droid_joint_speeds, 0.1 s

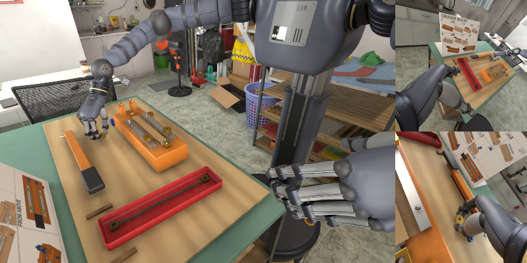R joints 77 50 -100 66 109 -33 -29, 650 -331 42, 0 0 -100, 83 55 0, 19, tips 16 29 124, 23 63 125, 6 63 126, -10 40 59, -21 40 54. L joints 34 50 -7 87 102 -89 20, 517 297 255, -36 -74 -57, -93 31 18, 96, tips 15 12 123, 21 -106 124, 4 -106 125, -13 -107 122, -28 -104 102. Torso joints 730. Base. Camera 766 371 441, -51 -67 -54, -78 63 -3

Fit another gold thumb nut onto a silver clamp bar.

[0.06, 0.03, 0.00, 0.05, -0.04, -0.06, 0.07, 0.96, 0.000, 0.000, 0.000, 0.005, -0.013, -0.010, 0.000, 0.000, 0.000, 0.001, 0.009, -0.016, -0.003, 0.010, -0.013, 0.00, 0.00, 0.00, -0.01, 0.00, 0.00, 0.00, 0.00, 0.000, 0.000, 0.000, 0.000, 0.000, 0.000, 0.000, 0.000, 0.000, 0.000, 0.000, 0.000, 0.000, 0.000, 0.000, 0.000, 0.000, 0.000, 0.00]
